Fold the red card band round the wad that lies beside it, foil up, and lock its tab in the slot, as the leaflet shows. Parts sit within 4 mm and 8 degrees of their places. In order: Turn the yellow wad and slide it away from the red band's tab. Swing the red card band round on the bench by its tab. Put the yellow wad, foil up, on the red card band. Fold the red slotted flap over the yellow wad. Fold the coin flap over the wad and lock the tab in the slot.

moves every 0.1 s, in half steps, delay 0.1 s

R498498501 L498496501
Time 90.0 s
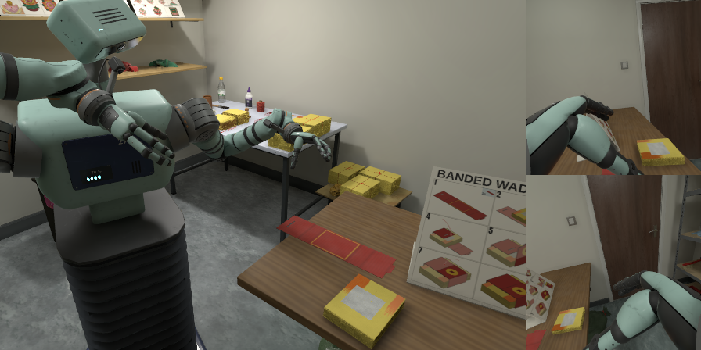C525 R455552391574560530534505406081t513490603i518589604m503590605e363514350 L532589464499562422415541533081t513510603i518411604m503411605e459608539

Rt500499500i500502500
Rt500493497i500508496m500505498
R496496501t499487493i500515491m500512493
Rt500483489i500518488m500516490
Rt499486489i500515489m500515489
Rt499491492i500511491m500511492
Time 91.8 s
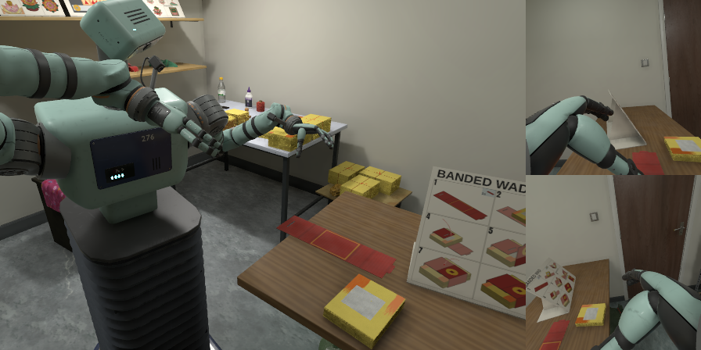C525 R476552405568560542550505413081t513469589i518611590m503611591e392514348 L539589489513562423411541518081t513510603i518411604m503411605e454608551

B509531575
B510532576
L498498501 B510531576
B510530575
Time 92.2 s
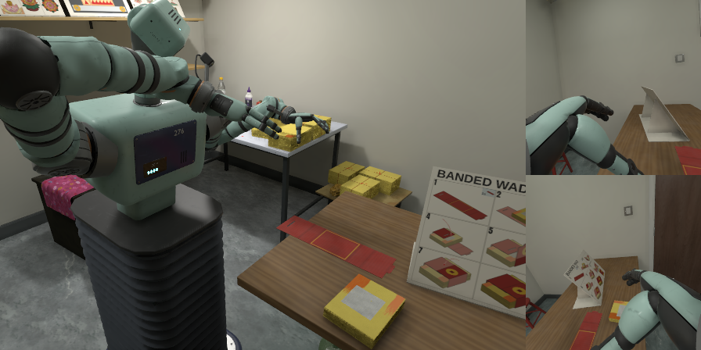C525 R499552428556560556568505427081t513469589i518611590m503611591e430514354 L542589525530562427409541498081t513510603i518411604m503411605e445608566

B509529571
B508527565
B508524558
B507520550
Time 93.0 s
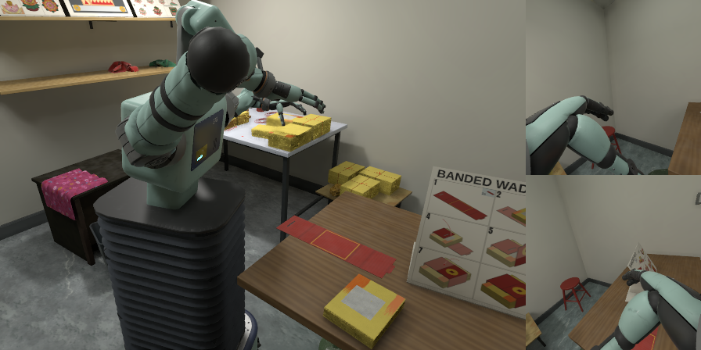C525 R523552473534560572589505454081t513469589i518611590m503611591e483514379 L531589578553562442415541467081t513510603i518411604m503411605e425608583

hold
hold
hold
R499498502
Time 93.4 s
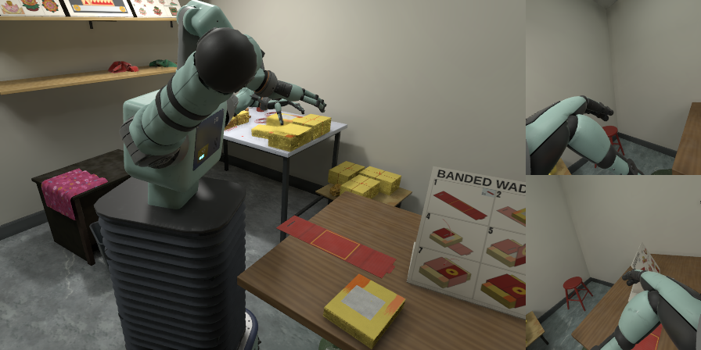C525 R523552474533560573589505455081t513469589i518611590m503611591e485514380 L530589579553562443415541466081t513510603i518411604m503411605e424608583

hold
hold
hold
hold
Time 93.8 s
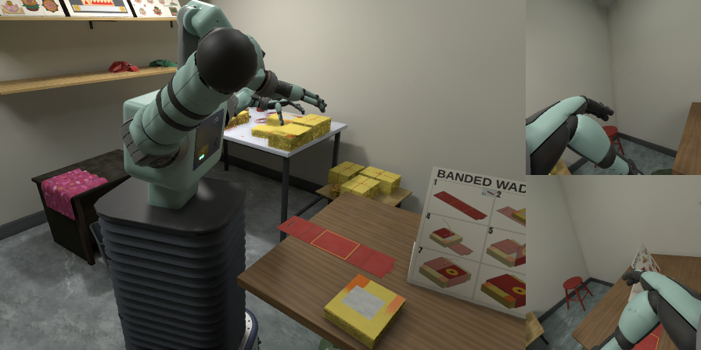C525 R524552474533560573589505455081t513469589i518611590m503611591e485514380 L530589579553562442415541466081t513510603i518411604m503411605e425608583

R496498499502500501500
R495502503505498505500
R493510510510496515500e507510498
R487518517518496526500e511514497
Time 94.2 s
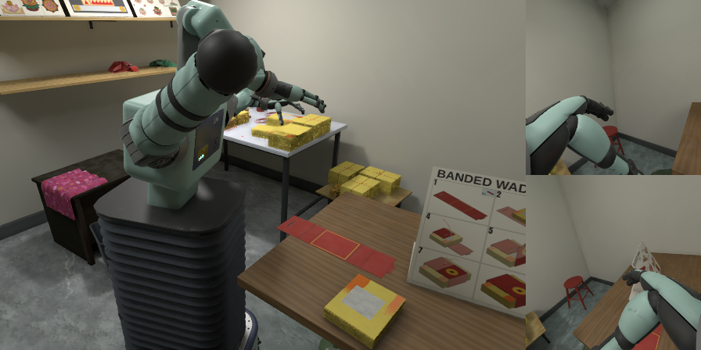C525 R523552474532560574589508456081t513469589i518611590m503611591e485515380 L530589579553562443415541466081t513510603i518411604m503411605e425608583

R481522522525494536500e514524494
R477522529535494545500e517532490
R471518536544494556500e522542489
R467508543554494567500e523548486
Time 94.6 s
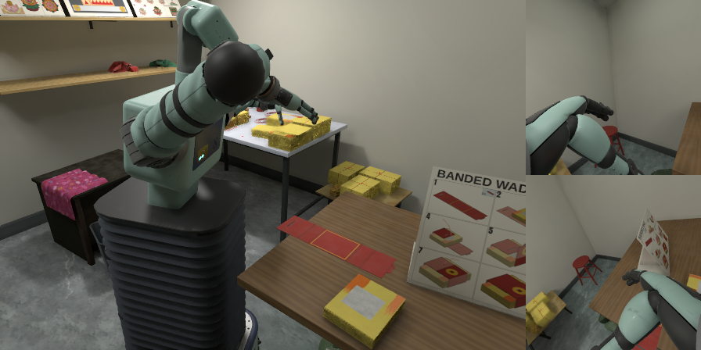C525 R520557480514550585585539463081t513469589i518610590m503611591e488519379 L530589579553562443415541466081t513510603i518411604m503411605e425608583

R467492545564498576500e523556484
R474472542573502587500e522562481
R490448535583506596500e521572477
R515428521594514603500e519584476
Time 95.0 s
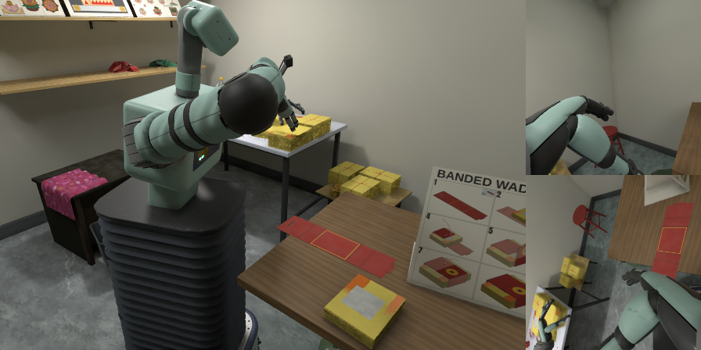C525 R513555491495508600546589495081t513469589i518610590m503611591e494531376 L530589579553562443415541466081t513510603i518411604m503411605e425608583

R546416498600520611500e515590477
R586414468605526615500e510594480
R625426433610534618500e503600480
R654460396613540621500e497606482
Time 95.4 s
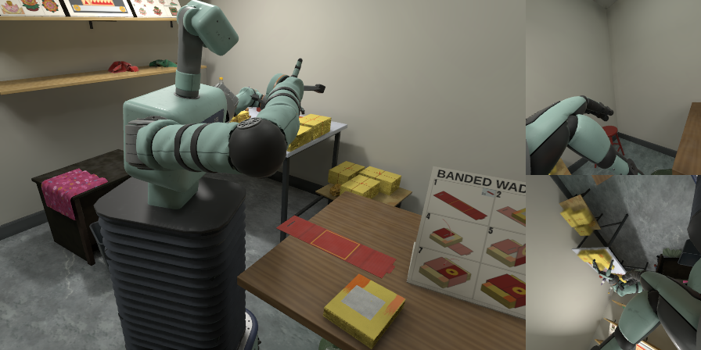C525 R525536490532447579475575561081t513469589i518610590m503611591e497548372 L530589579553562443415541466081t513510603i518411604m503411605e425608583

R674508360616548620500e490606485
R676564331614558617500e483604487
R656614315613564615500e477600492
R621648314611568606500e476594497
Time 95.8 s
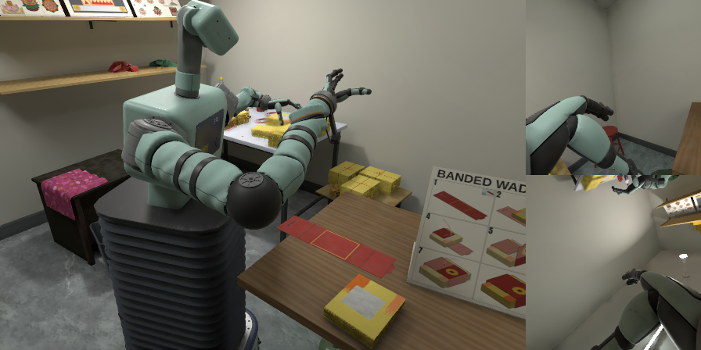C525 R564537460595469511480474594081t513469589i518610590m503611591e495569368 L530589579553562443415541466081t513510603i518411604m503411605e425608583

R578660325609570593500e476588504
R538658344602570581500e478580511
R502654366593572570500e477572514
R478650386582572563500e479566517
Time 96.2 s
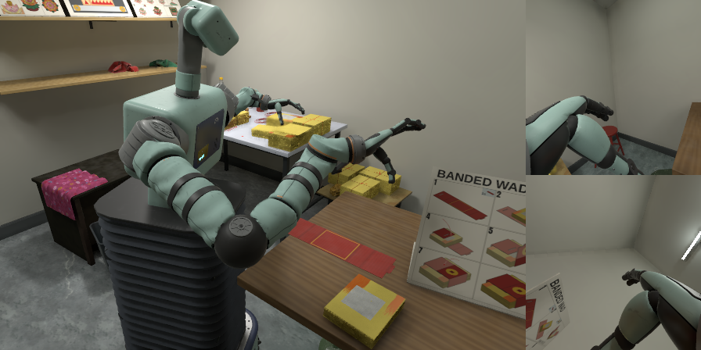C525 R583574421582550472557427538081t513469589i518610590m503611591e489588368 L530589579553562443415541466081t513510603i518411604m503411605e425608583

R459642403569568559500e478560519
R445630422556562553500e479556517
R440614440545556546500e479548517
R439596452534548541500e481540515
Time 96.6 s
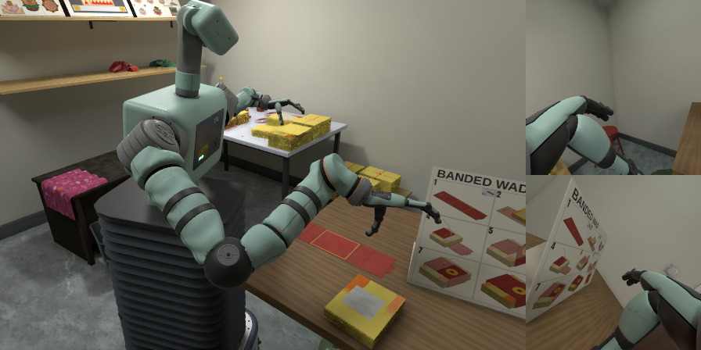C525 R574607399537591481585459467081t513469589i518610590m503611591e483601370 L530589579553562443415541466081t513510603i518411604m503411605e425608583

R442576463526540534500e482532514
R449560473521532529500e486526513
R460542480514524523500e491520510
R471528486508516515500e494514507
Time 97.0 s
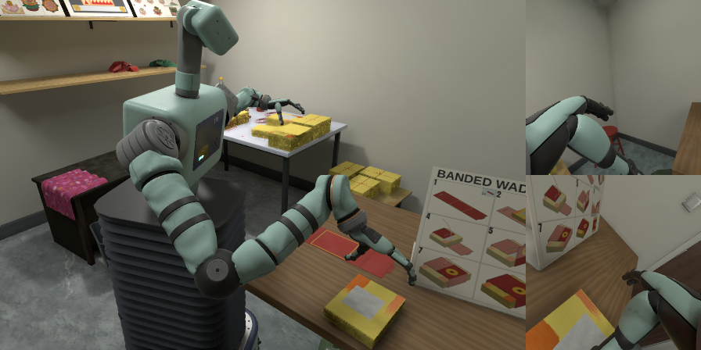C525 R561626391508600496577491436081t513469589i518610590m503611591e478609373 L530589579553562443415541466081t513510603i518411604m503411605e425608583

R484514491504510509500
hold
hold
hold
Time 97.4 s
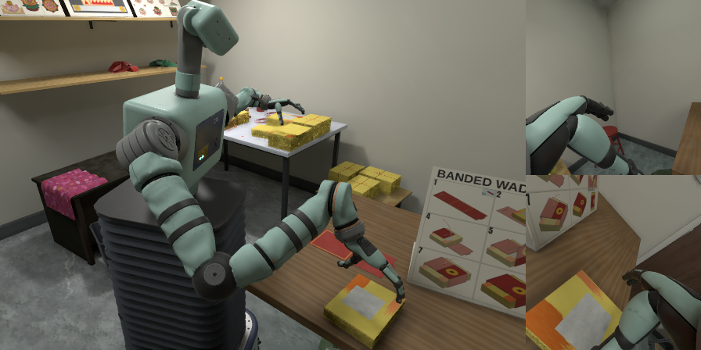C525 R557630390500600500572500430081t513469589i518610590m503611591e477611374 L530589579553562443415541466081t513510603i518411604m503411605e425608583

R498498499
hold
R496496499
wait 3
R498514499
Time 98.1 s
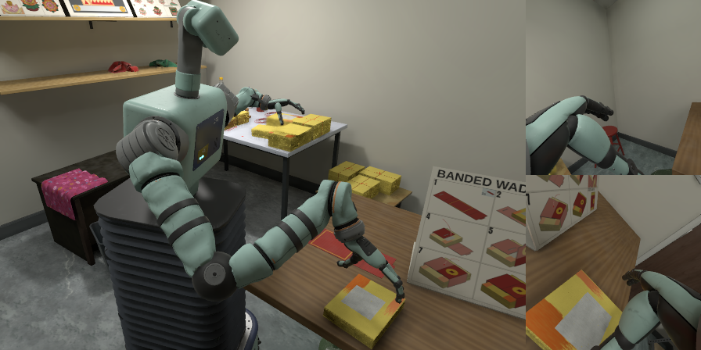C525 R557630390500600500571500430081t513469589i518610590m503611591e477611374 L530589579553562443415541466081t513510603i518411604m503411605e425608583

R498532499
R498538499
R498534499
R498520499
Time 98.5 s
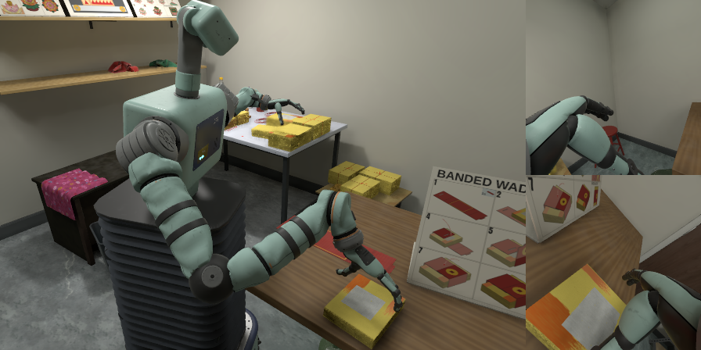C525 R557637390500600499571500430081t513469589i518610590m503611591e476612374 L530589579553562443415541466081t513510603i518411604m503411605e425608583

hold
hold
hold
R496514499
R496528499
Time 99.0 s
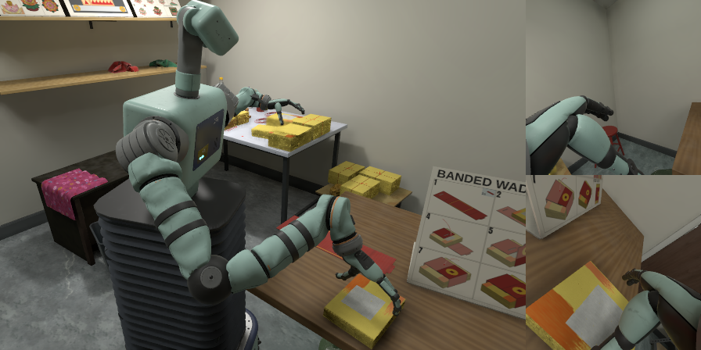C525 R557639390500600500572500430081t513469589i518610590m503611591e475613374 L530589579553562443415541466081t513510603i518411604m503411605e425608583

R499526498
R498518499
R498516499
R498514499
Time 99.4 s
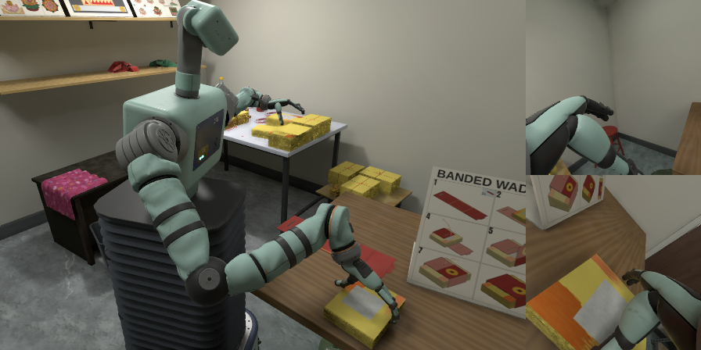C525 R557645389500600499572500430081t513469589i518610590m503611591e473614374 L530589579553562443415541466081t513510603i518411604m503411605e425608583

R498506499
hold
Rt499500500
hold
Rt500503502i500495503m500496502
Rt500505504i500493505m500494504
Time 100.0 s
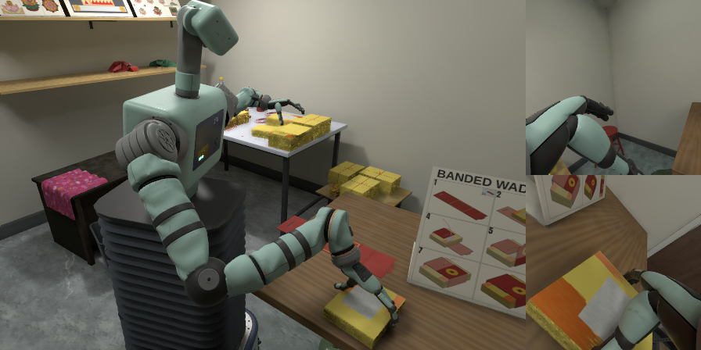C525 R557647389499600500571500430081t513468589i518610590m503611591e473615374 L530589579553562443415541466081t513510603i518411604m503411605e425608583

Ri500496503m500495504
Rt499500500i501500500m500496504
Rt500501501i500498501m500500499
Rt500504503i500495503m500500499
hold
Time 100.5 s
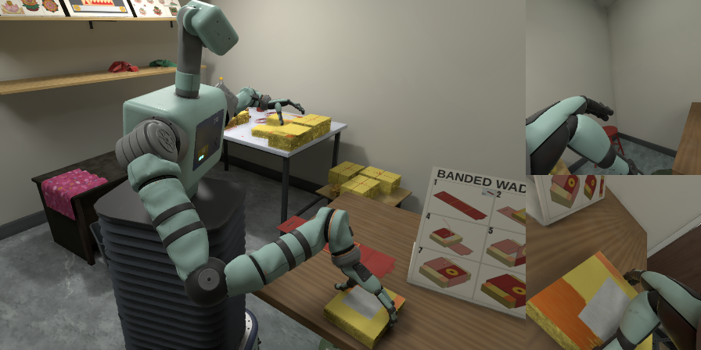C525 R557647389500600500571500430081t513470590i518608591m503607594e473615374 L530589579553562443415541466081t513510603i518411604m503411605e425608583

Rt499504503m500498501
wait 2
R491500504500484500500
R486500506500468500500
R485500508501462498500e475482464
R485500508501460498500
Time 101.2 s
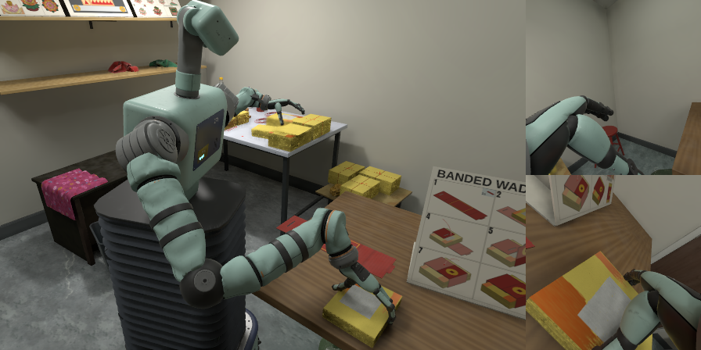C525 R556647390500600500579500439081t514471591i517608592m503607594e471614372 L530589579553562442415541466081t513510603i518411604m503411605e425608583

R484500506500460500500
R484500506502462501500t497503502i501495503
R485500508500462500500
R485500508500460500500
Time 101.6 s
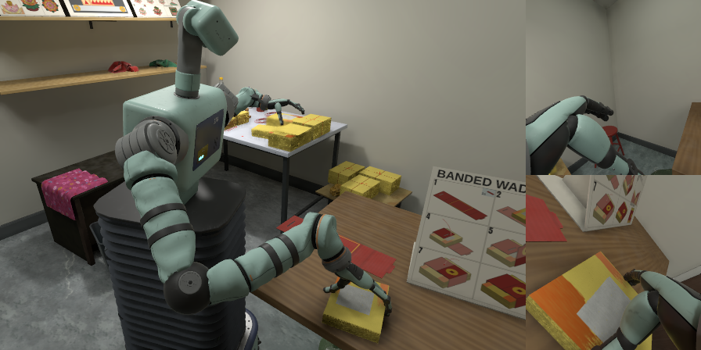C525 R553647392500600500593500463081t515471591i517607592m503606594e466610365 L530589579553562442415541466081t513510603i518411604m503411605e425608583

R483500508500460500500
R483502508502460499500t496502501m501499500
R485502508502460499500
R486500506500462500500
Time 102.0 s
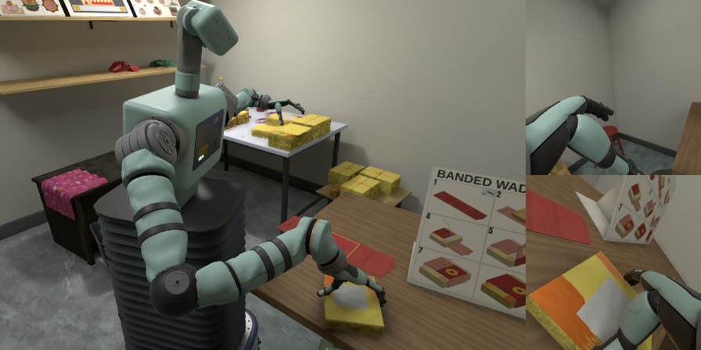C525 R550647394500600500600500491081t514471591i517607592m503606594e462606360 L530589579553562442415541466081t513510603i518411604m503411605e425608583

R484500506500462500500
R485502508501460498500
R485502508501460498500
R483500508502460501500i503495503
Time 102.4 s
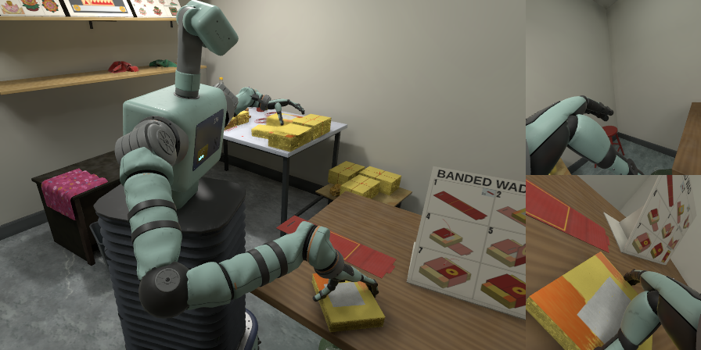C525 R547647396500600500598500520081t513471591i517607592m504606594e459603357 L530589579553562443415541466081t513510603i518411604m503411605e425608583

R484502506502460501500
R486502506500460500500
R485502508500460500500
R485502510501460498500
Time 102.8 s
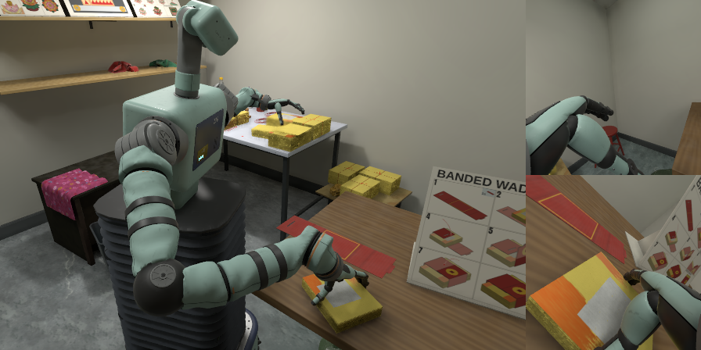C525 R544647397500600500589501547081t512471591i518607592m504606594e459599355 L530589579553562443415541466081t513510603i518411604m503411605e425608583

R485502508501460498500
R485502508502460501500
R485502508502460501500t499501501i501495504m499499501
R485502508500460500500
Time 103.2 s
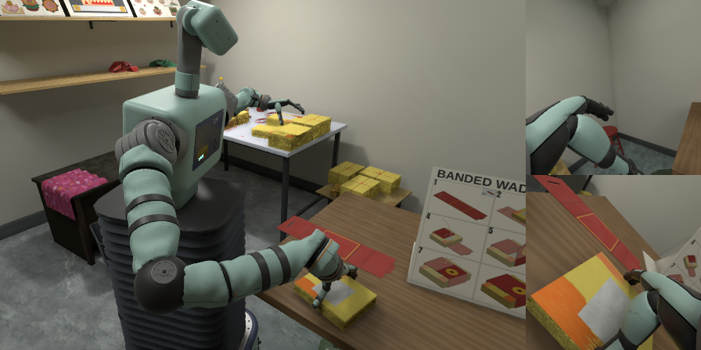C525 R541647400500600500572500570081t512471591i518607592m504606594e459597354 L530589579553562443415541466081t513510603i518411604m503411605e425608583

R485502508500460500500
R483502508502460499500
R483502508502460499500
R485502508500462500500
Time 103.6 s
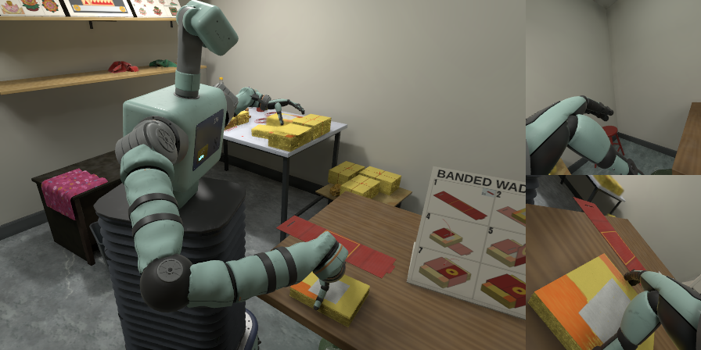C525 R538647401500600500549500587081t514471591i517608592m503606594e462597355 L530589579553562443415541466081t513510603i518411604m503411605e425608583

R490502506500476500500
R496502501502490501500
Rt496501500i502493504m501500500
hold
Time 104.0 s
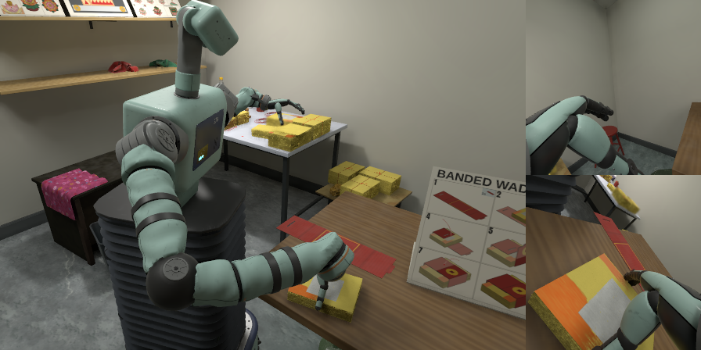C525 R537647402500600500534500594081t514471591i517608592m503606594e464597355 L530589579553562443415541466081t513510603i518411604m503411605e425608583

Rt497501501i502495503
Rt500501501i500499501m499500500
Rt501500500i500501499
Rt500499499i500502499m499501499
Rt501498498i500502499m500502498
Ri500502498m500503497
Rt499499499m500502498
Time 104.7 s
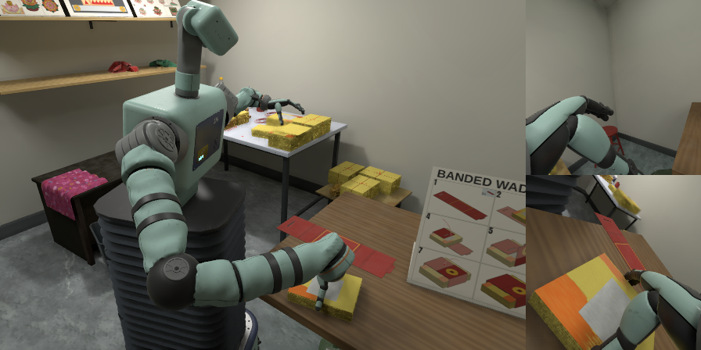C525 R537647402500600500533501594081t515469590i517610590m503607593e464597356 L530589579553562443415541466081t513510603i518411604m503411605e425608583

hold
R498500501
R498492501
R498484499
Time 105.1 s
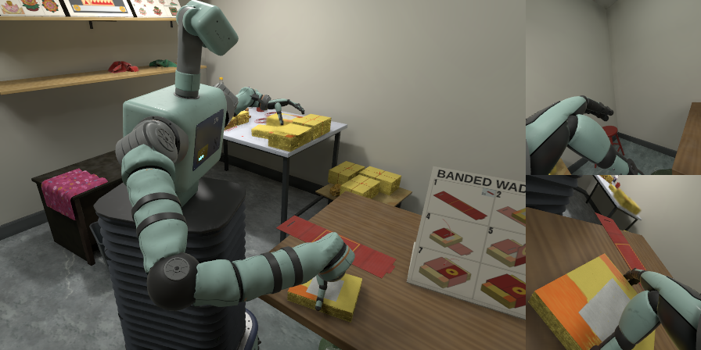C525 R537647402499600499533501594081t514468589i517611589m503609592e464597356 L530589579553562443415541466081t513510603i518411604m503411605e425608583

R498470499
R498458499m500501499
R498452501i500499501
R498454501t499500500m501501500
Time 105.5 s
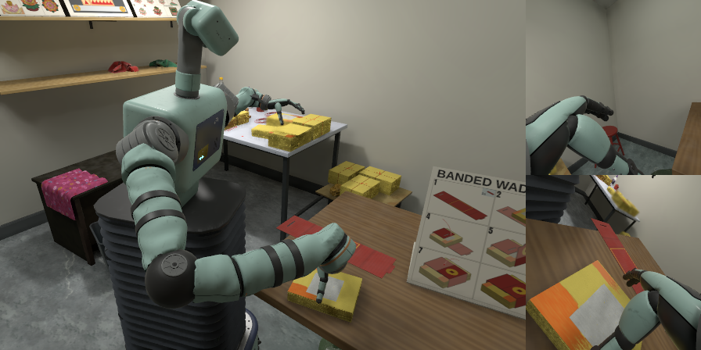C525 R537640402500600500533500594081t514468589i517611589m503609591e464594354 L530589579553562443415541466081t513510603i518411604m503411605e425608583

R500470500m501501500
R498488499i501499500
R498496499
hold
hold
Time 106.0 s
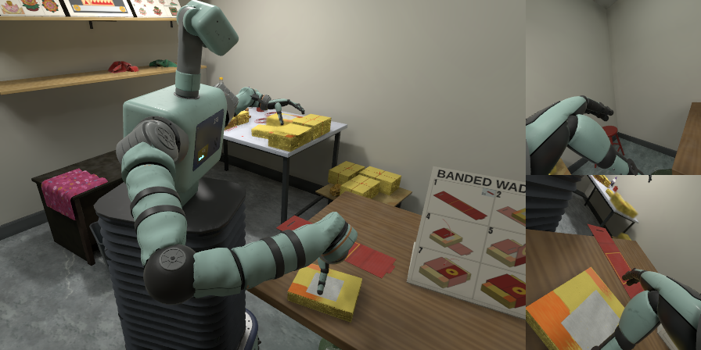C525 R537635402500600500533500594081t513468589i518610589m504610591e464591353 L530589579553562443415541466081t513510603i518411604m503411605e425608583

Rt500502502i499498503m500494503
Rt500508507i497491508m500467506
Rt500514511i496484512m500438492
Rt500517511i496482511m501438472
Rt501514508m502461466
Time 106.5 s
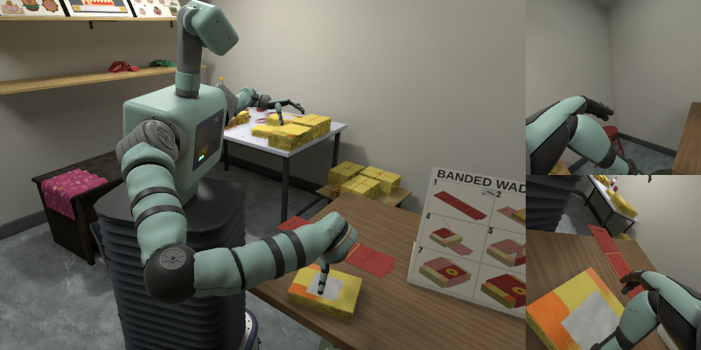C525 R537635402500600500533500594081t513475595i515602597m503576596e464591353 L530589579553562443415541466081t513510603i518411604m503411605e425608583

Rm502485477
hold
Rt499502501
hold
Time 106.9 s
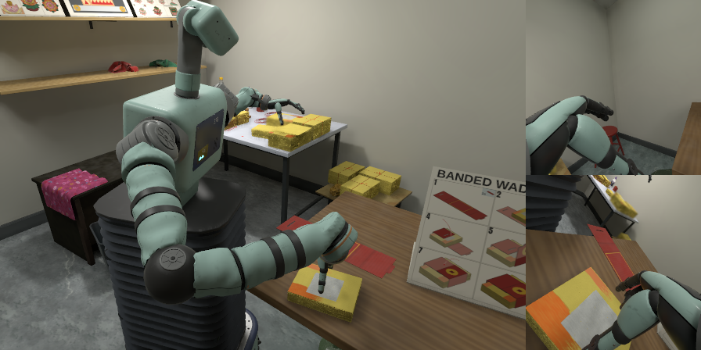C525 R537635402500600500533500594062t514489603i513590603m505537563e464591353 L530589579553562443415541466081t513510603i518411604m503411605e425608583

R510498507500502500500t499505501i500491500
R542498522500510500500t500509500i500484492
R568496538498516499500t500512496i500483488
R577496543498520499500t500510494i500488489
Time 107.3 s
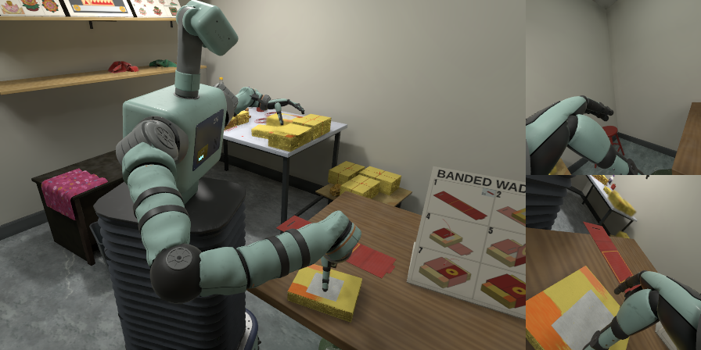C525 R541635405499600500536500593053t512493604i513579603m505536562e468592355 L529589579553562443415541466081t513510603i518411604m503411605e425608583

R579496543501520498500i500497494
R577496543501518498500t500502493i500498498
R574498541499518498500
R569502536499518498500t500500488
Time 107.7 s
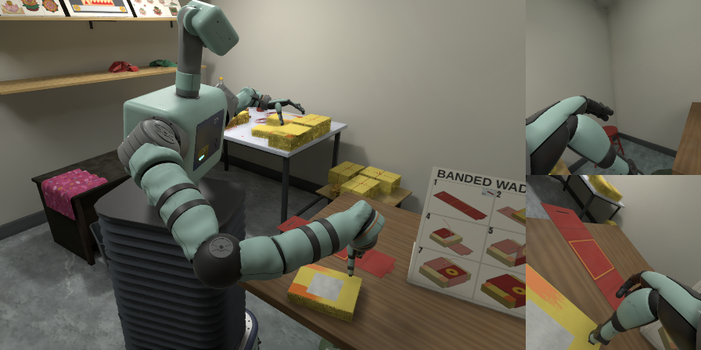C525 R558635414499600500548500587033t513507604i513569591m505536562e483593365 L530589579553562443415541466081t513510603i518411604m503411605e425608583

R560506531499514498500t500501493
R551510525499512496500t500503495
R547512519501512496500t500503498
R543514516501510498500t500503501i501496500m500500499
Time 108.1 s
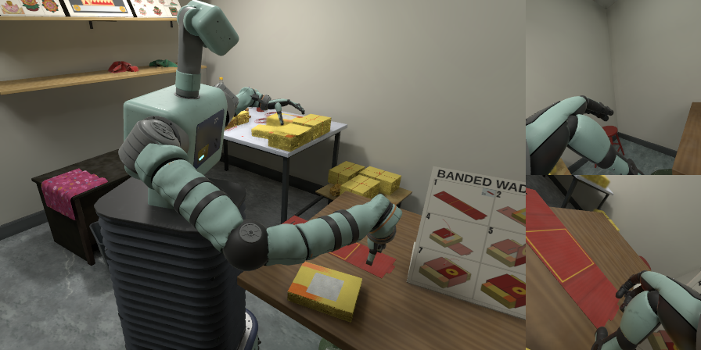C525 R572637421499600500558501582031t513508592i513568591m505536562e493593375 L530589579553562443415541466081t513510603i518411604m503411605e424608583

R541516516499510498500t500502499i499500500m499500500
R541516516499510498500i500501500
R534514514499508498500m500500501
R517506507
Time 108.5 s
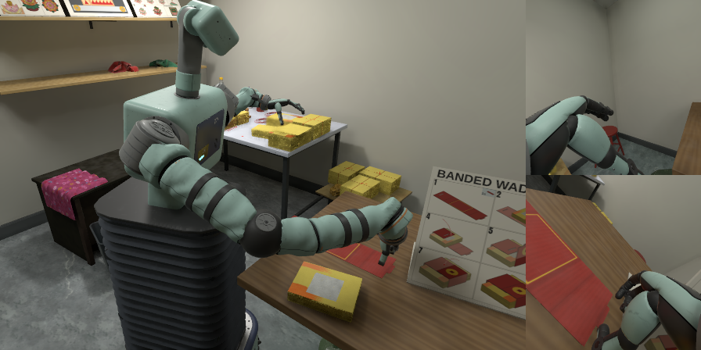C525 R582641424499600500564501577028t513511591i513567591m505536562e499593385 L530589579553562443415541466081t513510603i518411604m503411605e424608583

hold
hold
hold
hold
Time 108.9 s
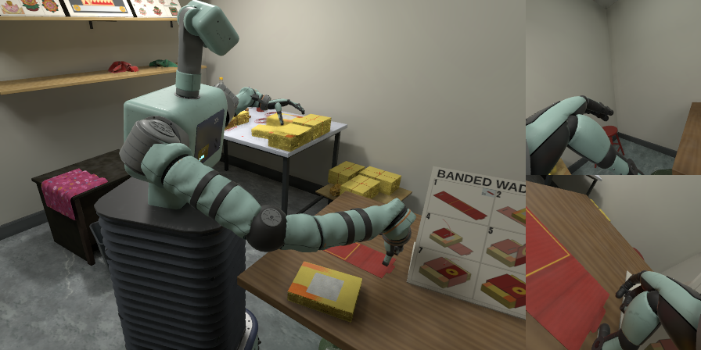C525 R584642425500600499565500576028t513511590i513568591m505536563e501593388 L530589579553562443415541466081t513510603i518411604m503411605e424608583

R501508496
R504518493
R507522491
R507520491
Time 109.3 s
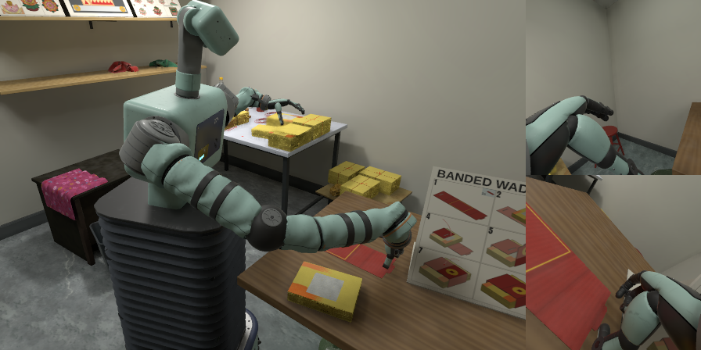C525 R585645425500600499565500576028t513511590i513568591m505536563e501594389 L530589579553562443415541466081t513510603i518411604m503411605e424608583

R504516495
R499512498500500500500
R496510499
R496508499
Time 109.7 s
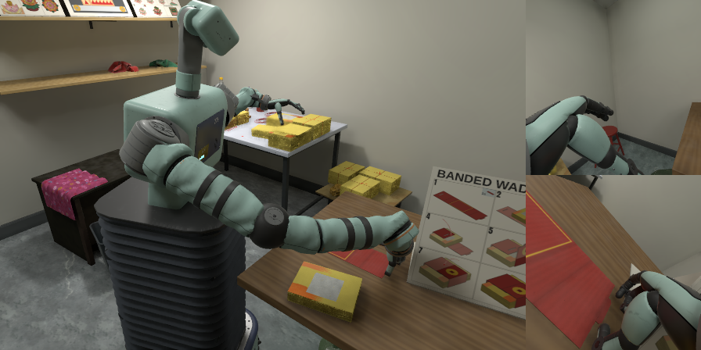C525 R586649424500600500565500576028t513511590i513568591m505536563e502595392 L530589579553562443415541466081t513510603i518411604m503411605e424608583

R496504501
R496500501
R496500501
hold
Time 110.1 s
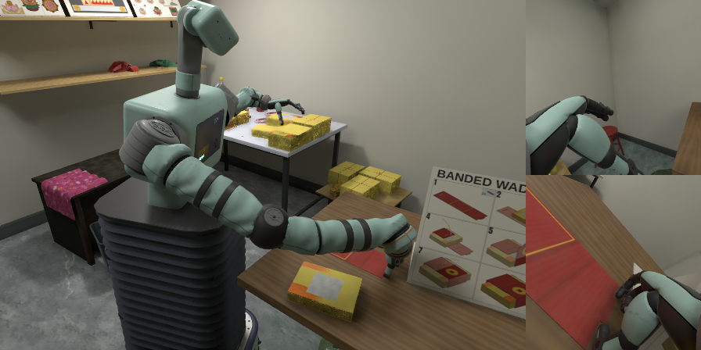C525 R586651424500600500565500576028t513511590i513568591m505536563e502595393 L530589579553562443415541466081t513510603i518411604m503411605e424608583

hold
Rt500502500i500497500
Rt500505500i500495500
hold
Rt501504500i501495501
Ri501496501
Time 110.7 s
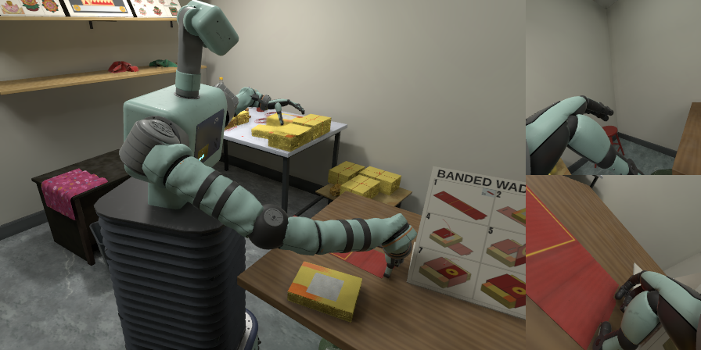C525 R586651424500600500565500576023t513515590i513564591m505536563e502595393 L530589579553562443415541466081t513510603i518411604m503411605e425608583

Ri501496501
Rt500500499i500498500m500500499
Rt500504499i501494498m500500497
Rt500508498i501492497
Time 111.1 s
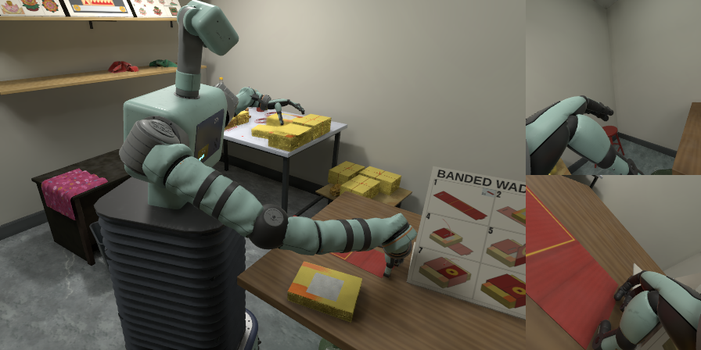C525 R586651424500600500565500576021t514515591i514562591m505536563e502595393 L530589579553562443415541466081t513510603i518411604m503411605e424608583

Rm500500497
Rt500510497i501490497m500500497
hold
Rm500500497
R497498497500502500500t501510498
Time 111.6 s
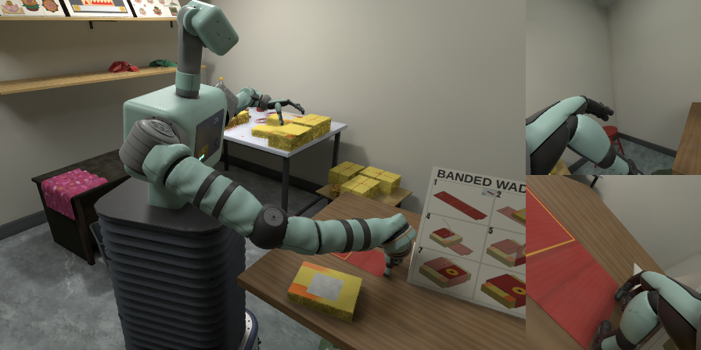C525 R586651424500600500565500576021t513515591i514562591m505537558e502595393 L530589579553562443415541466081t513510603i518411604m503411605e424608583

R492496492500512500500
R485492485500524500500m500500498
R477492485500532500500
R472496488500536500500
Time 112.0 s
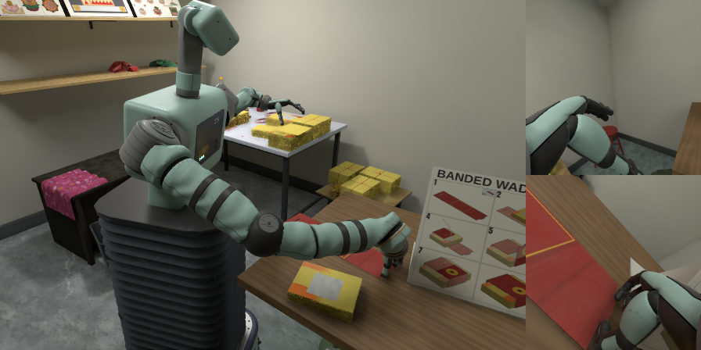C525 R584650422500600499574501567021t513515591i514562591m505537555e499596388 L530589579553562442415541466081t513510603i518411604m503411605e425608583

R471496492501536498500m500501498
R470496496501536498500
R468498497502536501500
R467498499502536501500
